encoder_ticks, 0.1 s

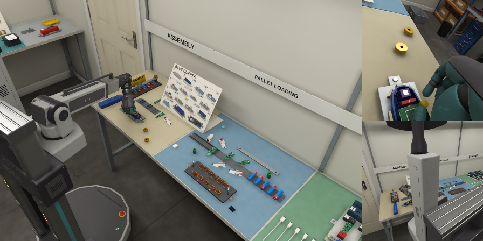R joints -6 77 90 -26 -106 156, 538 -47 858, 11 -17 -98, -83 -56 0, 3, tips 17 31 104, 18 63 105, 7 35 84, -8 31 76, -18 32 68. Torso joints 682. Base. Camera -482 -1186 2065, 61 46 -65, 59 -81 -1
1976,2921,90,1752,846,3822,3,17,31,104,18,63,105,7,35,84,-8,31,76,-18,32,68,682,0,0,2048

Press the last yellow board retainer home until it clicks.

1976,2921,90,1752,846,3822,4,17,31,104,18,64,105,7,36,87,-8,31,77,-18,33,70,682,0,0,2048
